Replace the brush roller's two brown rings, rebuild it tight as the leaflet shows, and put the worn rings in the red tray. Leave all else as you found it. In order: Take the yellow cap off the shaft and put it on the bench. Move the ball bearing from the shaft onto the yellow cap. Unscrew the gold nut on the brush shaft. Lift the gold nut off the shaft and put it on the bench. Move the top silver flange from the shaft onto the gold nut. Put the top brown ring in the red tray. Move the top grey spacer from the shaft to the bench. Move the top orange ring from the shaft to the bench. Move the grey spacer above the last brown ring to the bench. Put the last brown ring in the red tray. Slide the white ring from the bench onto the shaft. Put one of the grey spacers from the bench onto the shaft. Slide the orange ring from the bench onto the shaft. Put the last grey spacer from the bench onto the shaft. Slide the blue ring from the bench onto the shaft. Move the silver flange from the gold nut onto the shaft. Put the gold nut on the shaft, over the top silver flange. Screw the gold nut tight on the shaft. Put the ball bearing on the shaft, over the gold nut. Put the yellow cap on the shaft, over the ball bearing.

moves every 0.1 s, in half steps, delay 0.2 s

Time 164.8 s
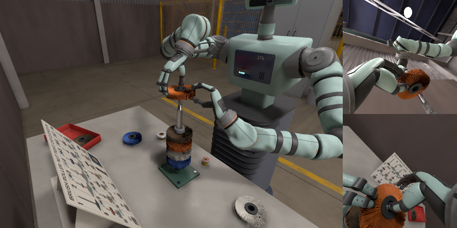C528 R500550392500600500421500439046t512510604i520569605m505569605e497530473 L516552390414500550500600500017t513476604i520447605m506446605e625578362

R502496502t500503500i500497500m500497500
Rt500508500i500491500m500492500
Rt500512500i500488500m500488500
Rt500502500i499500500m500499500
Rt500508498i499499499m500500499
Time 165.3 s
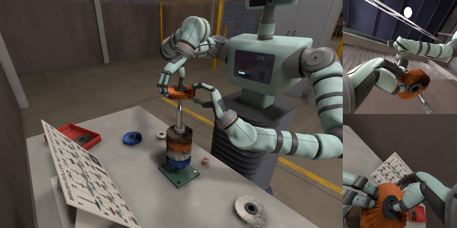C528 R500551392500600500421500439040t513513605i520565605m505566605e497531474 L517552390414500550500600500017t513476604i520446605m506446605e625578362

Rt501516496i499495498m500497497
Rt501515497m500495498
Rt501517496i499490498m500492498
Rt501515497
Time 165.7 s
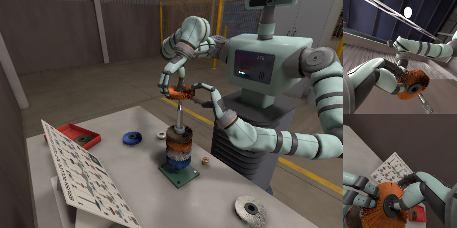C528 R500551391500600500421500439033t513517604i520563605m505563604e497531474 L516552390414500550500600500017t513476604i520446605m506446605e625578362

Rt501516497i499491499
hold
Rm499494499 Lt501483495i499510497m499508498
Lt500494499i500503499m500503499
Lt500501500i500499500m500499500
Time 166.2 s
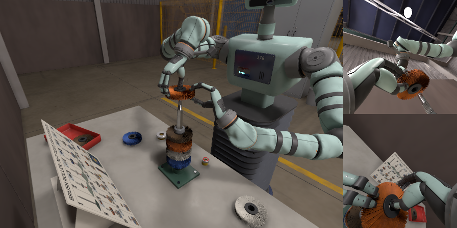C528 R500551392500600500421500439032t513517604i520562605m506561604e497531474 L516552390414500550500600500017t513476604i520447605m506446605e625578362

Lt500501500
Lt500501500i500498500m500498500
Lt500502500i500498500m500498500
Lt501504500i500494500m500495500
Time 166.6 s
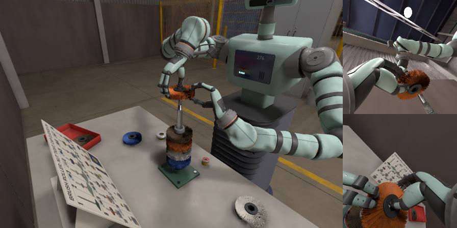C528 R500551392500600500421500439032t513517605i520562605m505561605e497531474 L516552390414500550500600500022t512479604i520445606m505444605e625578362

hold
hold
Lt500501500
Lm500499500
hold
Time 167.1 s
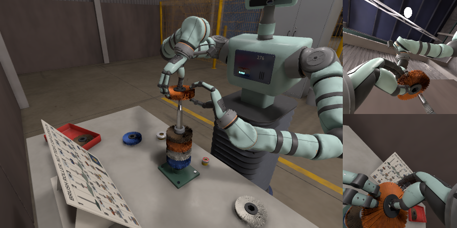C528 R500551392500600500421500439032t513517605i520562605m505562605e497531474 L517552390414500550500600500031t513483604i520439606m506439605e625578362

Rt500516496
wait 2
L523496491
L544500479i500501500m500501500
L541520481t500495499i500503499m500503499
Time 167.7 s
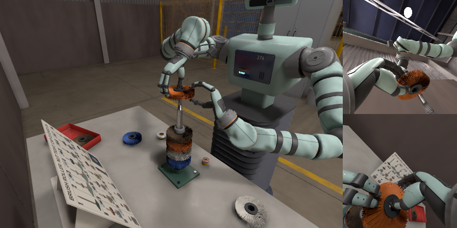C528 R500551392500600500421500439032t512517604i520562605m505562605e497531474 L516552390414500550500600500031t513483604i520439606m506439605e625578362

R501498504 L532546485t500498500i500502500m500501500
R489506512 L523578491t500494499i500503499m500503499
R474506523 L515606495t500501500i500499500m500499500
R460480534 L508618500i500499500e489532528
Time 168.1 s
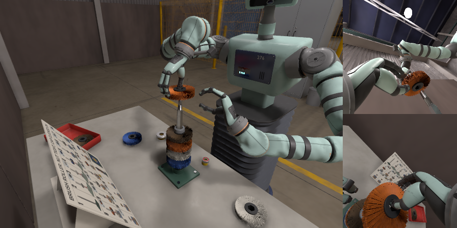C528 R500551392499600500421500439032t512517604i520562605m505562605e497531474 L525557386414500550500600500027t513480604i520441605m506441605e633579361

R450450542e482488533 L503616505m500499501e477532530
R449446552t502517496i499491498m500492498 L493598511
R452464559 L483576513
R455502564500498502500t502519495i499489498m500491497 L471542518
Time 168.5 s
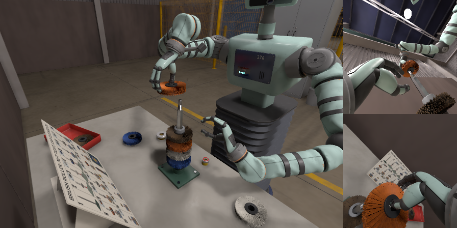C528 R492547398500600500421500439032t512517604i520562605m505562605e493531480 L527582385414499550500600501028t513481604i520440605m506440605e632586367

R461546563t502522494i498488498m500490497 L462514524
R471580555t502523493i498488497 L459502526
R480598545e493576550 L464496523
R488608534e501580541 L480496514
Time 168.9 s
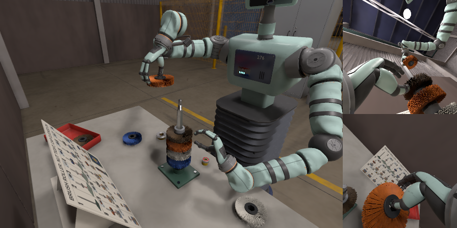C528 R482548411499600499422498438032t512517604i520562605m505561605e488534493 L521594388414499551499600500028t513481604i520440605m506440606e624590373

R494612525502500498500e508576539
R496612520
R496614516 L504496501
R499616512
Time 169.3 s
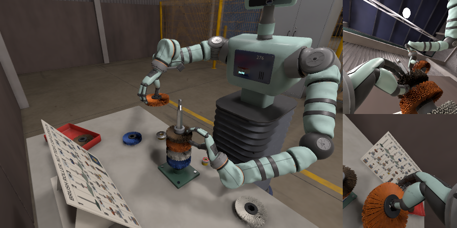C528 R478572418499600500422499438031t512518604i520562605m505561605e488550504 L516594391414500550500600500028t513481604i520440605m506440606e619591375

R498616510
R499616506
R500614502498498500500
R500614502
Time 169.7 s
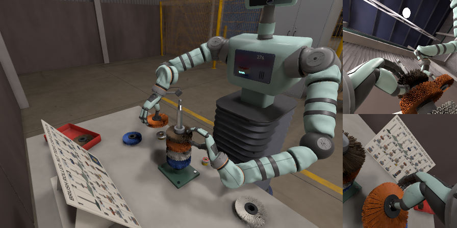C528 R477598421500600501421500438031t512518604i520562605m505561605e492565510 L516594391414500550500600500028t513481604i520440605m506440606e619591375

R502608500
R502592500
R502572500
R502556500
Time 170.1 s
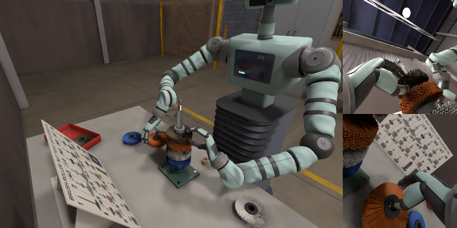C528 R477624421500600500422500437031t512518604i520562605m505561605e498576511 L516594391414500550500600500028t513481604i520440605m506440606e619591375

R502542500t502517496i499491499m500492498 Lt500498500i500502500m500504499
R502522502t501506499i500497499m500497499 Lt500496500i500504500m500506499
Rt500499500i500501500m500501500 Li500504500
Rt500499500i500501500m500501500 Lt500496500i500504500m500505500
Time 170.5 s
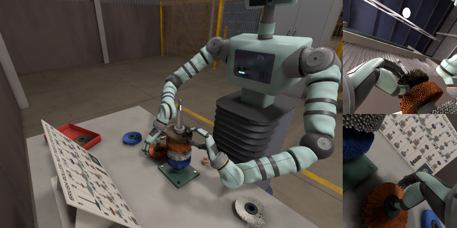C528 R477638421500600500422500437032t512518604i520562605m505562605e502582510 L516594391414500550500600500028t513481604i520441605m506441605e619591375

Rt500498500i500502500m500502500 Lt500502500i500504500m500499500
R500498500t500498500i500502500m500502500 Lt500501500i500502500m499500500
Rt500494500i500505500m500505500 Lt501491498i500503499m500504498
Ri500503500m500503500 Lt502481495i499506498m500509497
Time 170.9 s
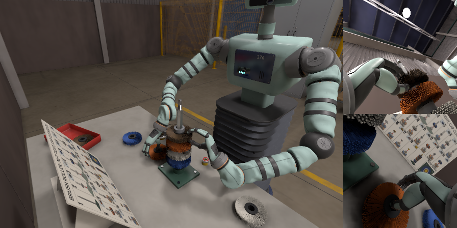C528 R477639421500600500422500437035t512516604i520564605m505563605e502582510 L516594391414500550500600500021t513479604i520445605m506446605e619591375

Rt500497500i500501500 Lt502476492i498510496m500511495
hold
Rt501501500 Lt502478492i499511496m499511495
hold
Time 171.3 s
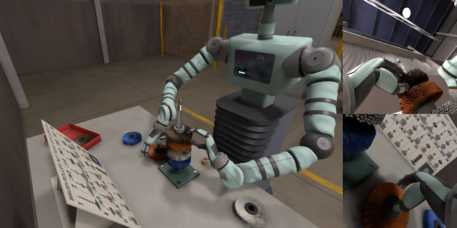C528 R477639421500600500422500437045t512510604i520568605m505567605e502582510 L516594391414500550500600500018t513477604i520447605m506447605e619591375

hold
hold
hold
R502496500
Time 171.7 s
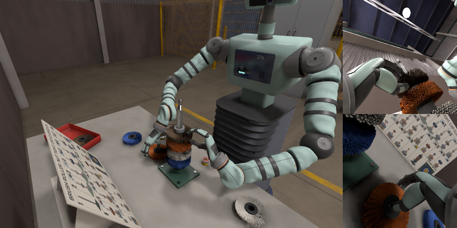C528 R477639421500600500422500437044t513511604i520567605m505567605e502582510 L516594391414500550500600500017t513477604i520447605m506447604e619591375

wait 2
R502466500t500497500i500503500m500503500e488484499 L502474500
R502430500t500496500i500504500m500505500 L502448500
R506406501 L502432502
R511392498 L503426503
R517382496500498502500 L504432501
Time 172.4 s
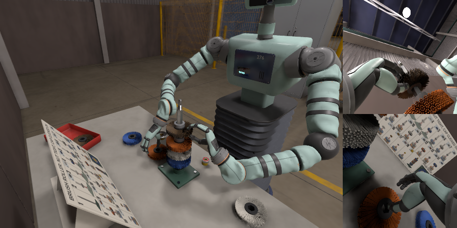C528 R477629421500600499422499437049t513508604i520570605m505571605e500579510 L516587391414500550500600500017t513477604i520447605m506447604e621589373

R522374493500496502500e473450486 L502444500
R527372488502494500500 L502466502
R531372482502494500500
R534374477500492502500
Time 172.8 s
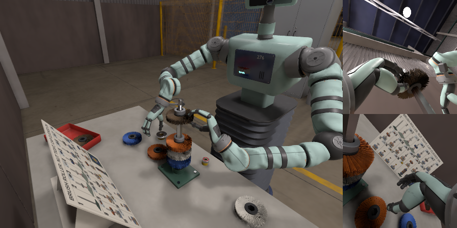C528 R481603419498600499423498436052t513507604i520571605m505572605e495571510 L516574391414500550500600500017t513477604i520447605m506447604e624586369

R537376472500492500500
R543382463502490498500
R549386454502490498500
R557396445500490498500
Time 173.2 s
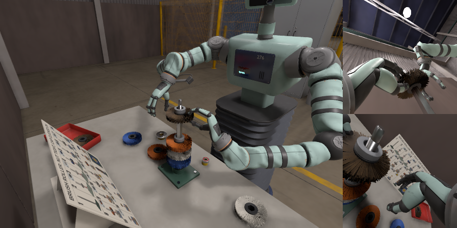C528 R488577414498600499427498431052t513507604i520571605m505572605e490558502 L516574391414500550500600500017t513477604i520447605m506447604e624586368

R564408443500492498500
R561434448500494498500
R552464459
R532506476
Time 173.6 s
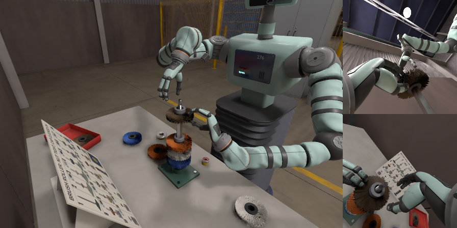C528 R501556401499600500432499427052t513507604i520571605m505572605e492542485 L516574391414500550500600500017t513477604i520447605m506447604e624586368

R512546494
R502564502
R499562504t500504500i500497500m500497500
R501536504t500509500i500491500m500492500
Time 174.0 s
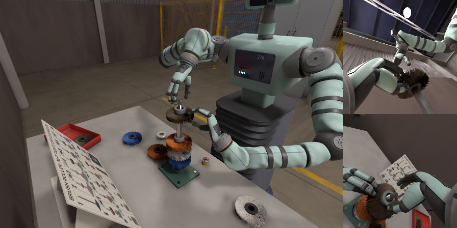C528 R506561396500600500433500426052t513507604i520571605m505572605e495541479 L516574391414500550500600500017t513477604i520447605m506447604e624586368

Rt500513500i500488500m500488500
R503498503t500512500i500488500m500488500
Rt500501500i500499500m501500500
Rt501509498i499496499m500499499
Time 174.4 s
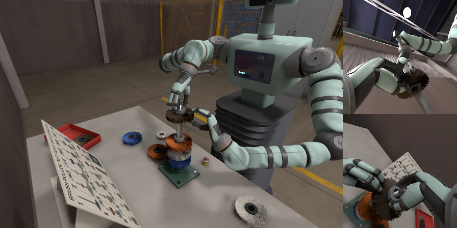C528 R506568397500600500433500426035t513515605i520563605m505563605e495547480 L516574391414500550500600500017t513477604i520447605m506447604e624586368

Rt502520495i498492498m500495497
Rt502523493i498489497m499491497
Rt502521494
Rt503523493i499485497m500488497
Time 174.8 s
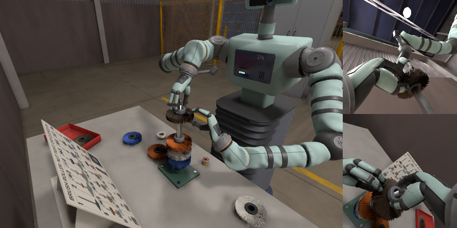C528 R506568397500600500433500426033t512517604i520563605m505562605e495547480 L516574391414500550500600500017t513477604i520447605m506447604e624586368

Rt502520495i499486498m500490498
Rt502516496i499489498m500492498
hold
R502492502m500493498e503506497
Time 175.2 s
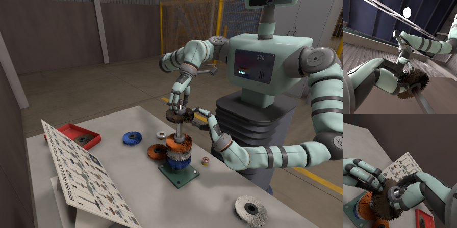C528 R506568397500600500433500426032t512517604i520562606m505562605e495547480 L516574391414500550500600500017t513477604i520447605m506447604e624586368

R502468502
R502442502
R501430504
R500432508
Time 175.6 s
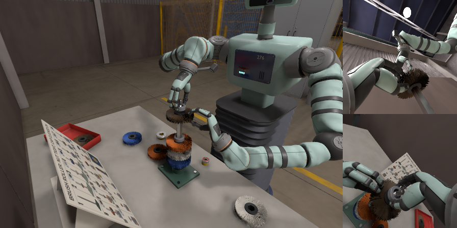C528 R506564396500600500433500426032t513517604i520562605m505562605e495546479 L516574391414500550500600500017t513477604i520447605m506447604e624586368

R499448533
R497470561500498500500
R500494582502494498500t502518496i499489498m500492498
R508518592505488497500t502521495i499488498m500491498e473522572
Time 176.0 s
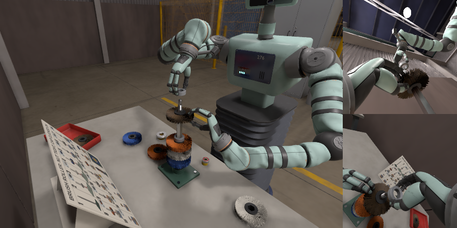C528 R506552401499600499433499426032t513517604i520562605m505562605e493536480 L516574391414500550500600500017t513477604i520447605m506447604e624586368

R518550582505482495500t502523494i498487497m500490497e483550568
R530580566505480495500t503524493i498486497e493572558
R537598545502482498500e507590543
R540608530500488500500e517598533
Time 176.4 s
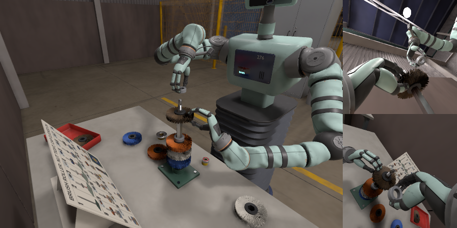C528 R509559418501600501441502419032t513517604i520562606m505561605e488541495 L516574391414500550500600500017t513477604i520447605m506447604e624586368

R539612519498494502500t502517496i499489498m500493498e527598527
R538612515498496502500e533598528
R533614516498498502500
R529616517
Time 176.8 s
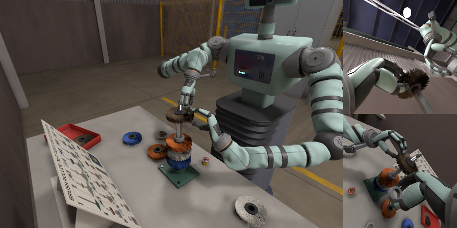C528 R517583424501600501447501415032t513517604i521562606m505561605e491561504 L516574391414500550500600500017t513477604i520447605m506447604e624586368

R525616518t502518496
R519614517t502521495i498488497m500492498
R513614515t502523494i498486497m500490497
R509612514t502524493e529534535
